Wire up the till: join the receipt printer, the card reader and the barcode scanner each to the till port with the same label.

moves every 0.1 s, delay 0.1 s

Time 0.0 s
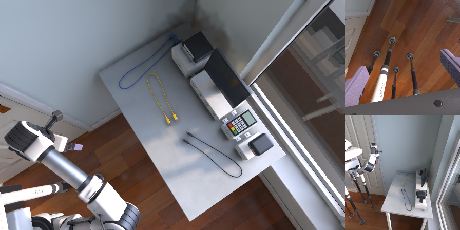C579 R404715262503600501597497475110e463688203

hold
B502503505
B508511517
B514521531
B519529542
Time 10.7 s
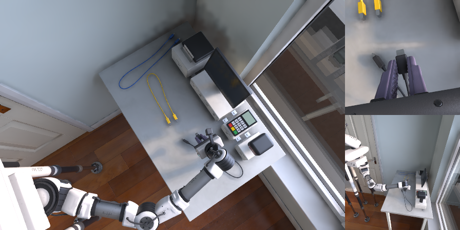C579 R531775274472583548587500550016e476744194

R512499490500517500500
R513500489500518499500
R513500488500518499500
R513499488501519500500
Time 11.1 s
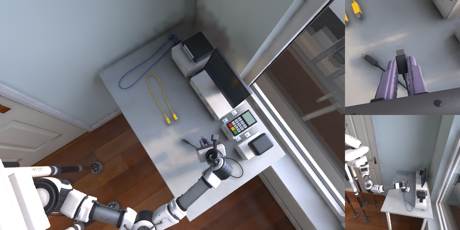C579 R536774270486583553597500525016e474744187

R513500489501519500500
R514500488500519500500
R514499488500519500500
R513499488500518499500
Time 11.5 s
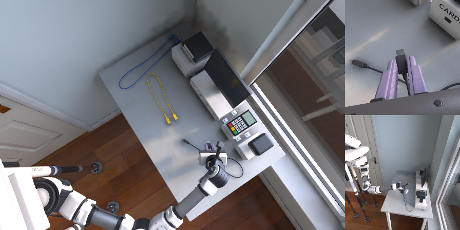C579 R542774265502583556600500496016e471745180

R513499488500518499500
R513499487500518500500
R512499488500517500500
R512500488500517500500
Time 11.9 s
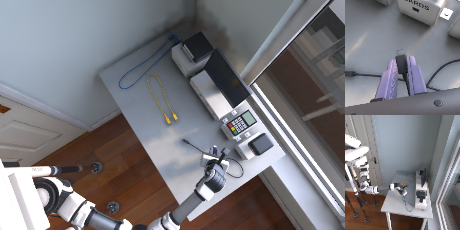C579 R547774260516583554596500472016e469744174

R513500488500518500500
R514502487499519500500
R515503487499519499500
R515504488500518499500
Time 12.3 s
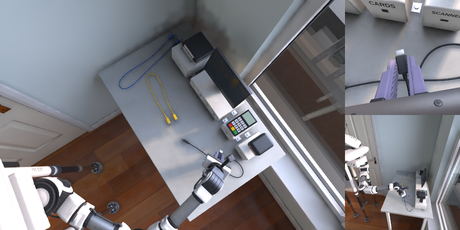C579 R554774254530583546583501444016e467741172

R517508489500518500500
R520512492500518500500
R523514498500516500500
R525512503500513499500
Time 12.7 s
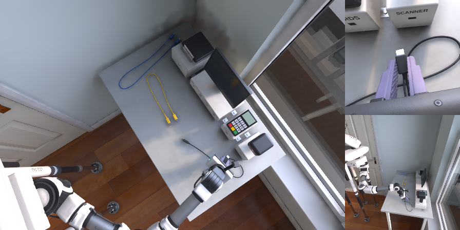C579 R560777250541583537567500426016e468740172

R522508507
R516503508499502500500
R509500505
hold
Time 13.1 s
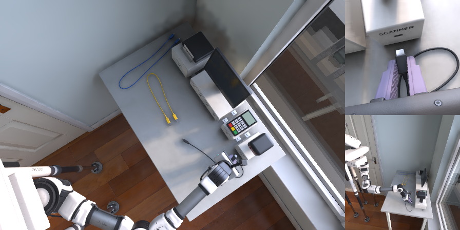C579 R571781252546583531555500417016e472740181

hold
hold
R505500503
R509500505500501500500
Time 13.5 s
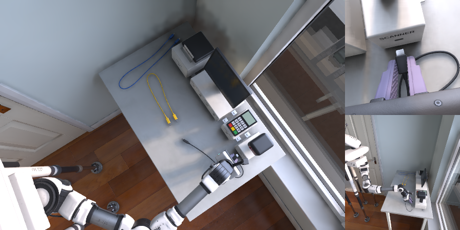C579 R572781252546583530555500416016e472740182

R508500505
R506500503
R505500502
R505500503
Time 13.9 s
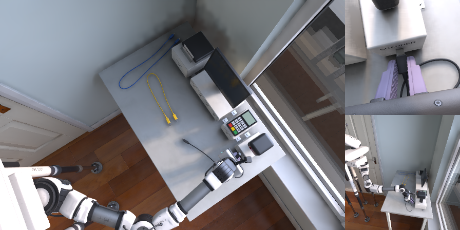C579 R575781254546583530554500416016e474740186

R505500504
R506500505
R507501505
R508501505
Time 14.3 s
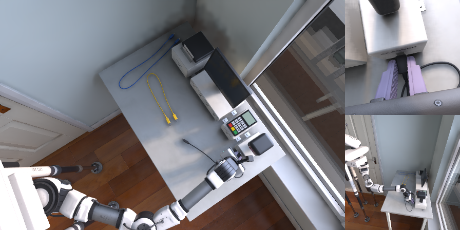C579 R576781255545584529554500416016e475739189

R507501505501500498500
hold
R501500501
R498500499
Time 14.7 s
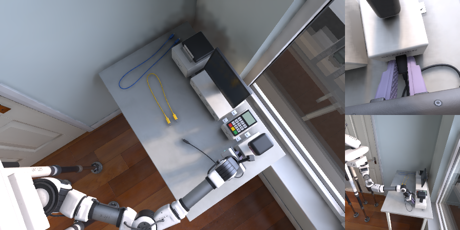C579 R577781255546584530554500416016e475740190

R497500499
hold
hold
R499500500500500501514
R500500501
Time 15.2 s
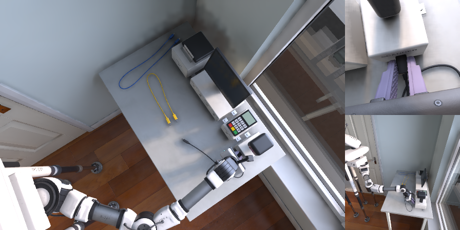C579 R577781255547583530554500416016e475740188

hold
hold
hold
hold
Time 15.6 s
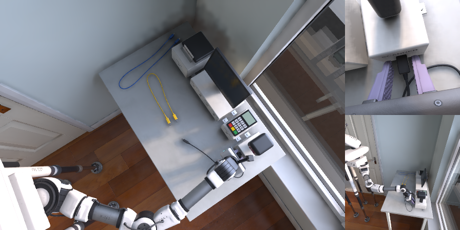C579 R577781255547583530554500416030e475740189

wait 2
R494490496500495500500
R487480494500490500503
R483480495500486500500
R480486501500483501504
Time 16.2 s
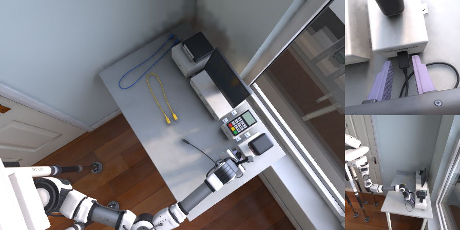C579 R574777254545583533560500420030e474739185

R480492504500481501500
R481495505500481500503
R481498506500481500500
R481499507500480501500
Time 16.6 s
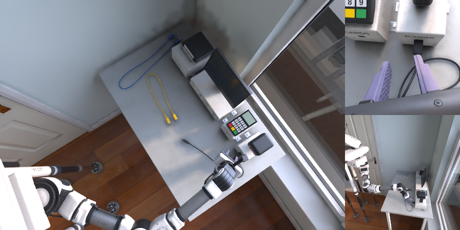C579 R566772255534583544579500439035e472739181

R481501506500480501500
R481501506500481501504
R481500506500481501500
R481499507500481500500
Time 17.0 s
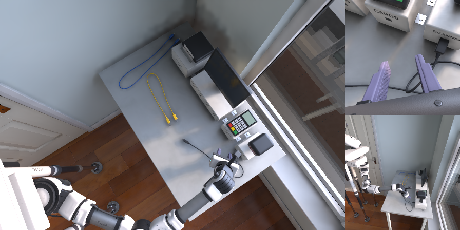C579 R557772258519583552594500465039e472741180

R481500507500481500500
R481500506500481501504
R481500506500481501500
R481500506500480500500
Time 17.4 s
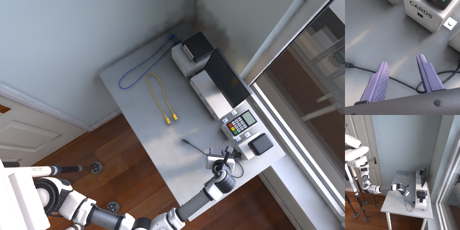C579 R549772260504584555600500493043e472742182

R481500505500480500500
R481500505500481501504
R481500505500482501500
R482500504500483500500
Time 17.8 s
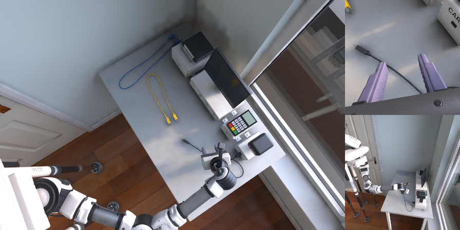C579 R540772263488584554597500523047e474743185

R482500504500482500500
R482500504499481500504
R481501504499481500500
R479501504500481501500
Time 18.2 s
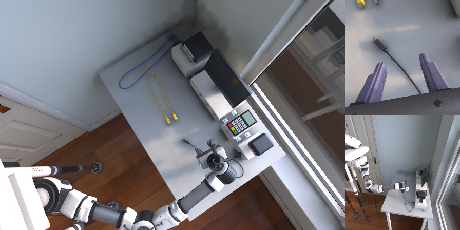C579 R533772265474584548587500549051e475742189

R478503505500481501500
R477505505500481500500
R474508506500481500500
R473511507500483500503e501499501
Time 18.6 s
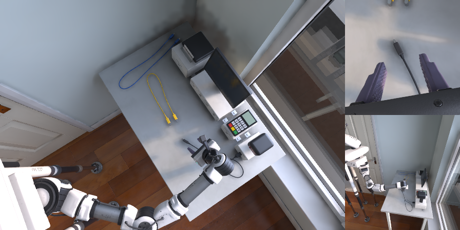C579 R523774267461584538570500572051e476743192

R477511506499487500500e500497499
R484508503499491500500e500500500
R491504502
hold
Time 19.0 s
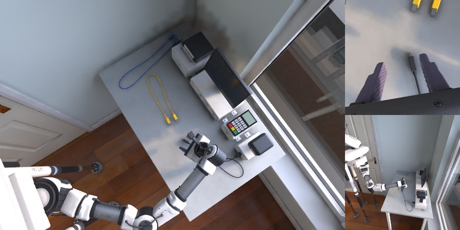C579 R513778269455584529554500584054e476743192

R500500500
hold
hold
hold
R502503502497500503465
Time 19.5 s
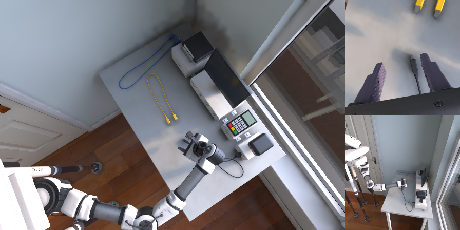C579 R512778269454584528553500585054e476744192

R505507505493500505500e506489521
R506509506491500506500e508484528
R506508505490500505500e507485530
R506508505490500505500e506486532
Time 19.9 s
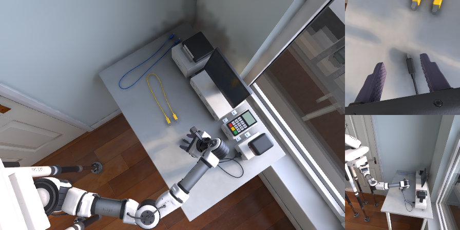C579 R515781271448583520553513584046e478740199

R506508505490500505500e504491534
R506508505491500505500e502497534
R504506505493499504500e501497530
R502505503496499502500e500498518
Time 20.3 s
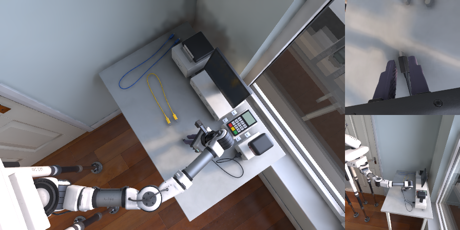C579 R517785274441580509551529581019e479736214

R501505501e500499506
R501505499e500500500
R500504499e501500499
hold
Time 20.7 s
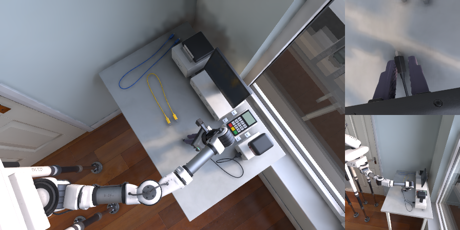C579 R518787274440580506550531581019e479736219

hold
hold
R500501500
R500502500
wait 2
R499502499
R498501498
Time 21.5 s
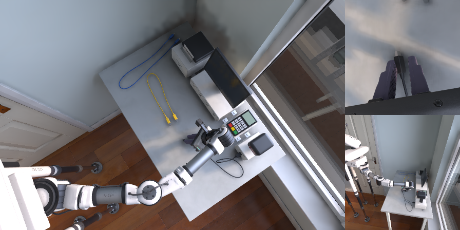C579 R517787274440580506550531581019e479736219

R498502497
R498502496
R498503496
R498503497
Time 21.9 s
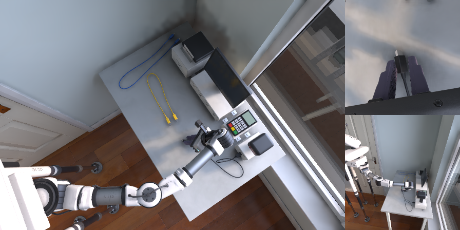C579 R517787273440580506550531581019e479736216

R498503498
R499504499
hold
R500503500500500500496
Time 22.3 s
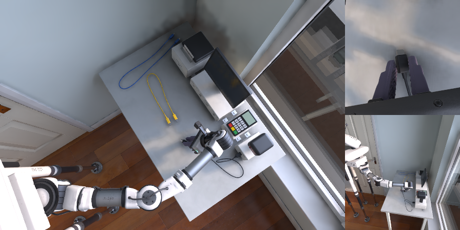C579 R516788271440580506550531581019e479736214

hold
R499501500501500499500
R499502499507500496500
R499504499514500492500
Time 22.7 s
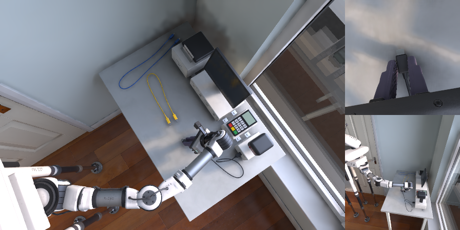C579 R516789271441580507550530581017e479736214

R500506498518500490500
R500507498517500490500
R500507499510500493500
R499506499503500498492
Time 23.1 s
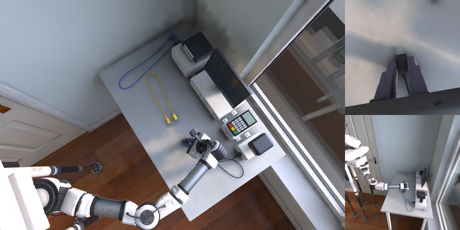C579 R515790271452584526552504585017e477738196

R499504500500500500492
R499503500500500500492
hold
hold
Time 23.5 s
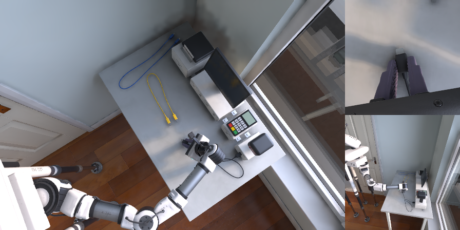C579 R515790271454584529553499585017e476739193

R500503500499500501500
hold
hold
R500491503500505500500
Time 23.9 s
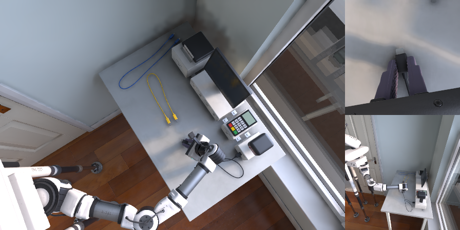C579 R515790271454584529553500585016e476739194

R501479506500511500500
R502471509500515500500
R502472511500518500500
R503478511500519500500
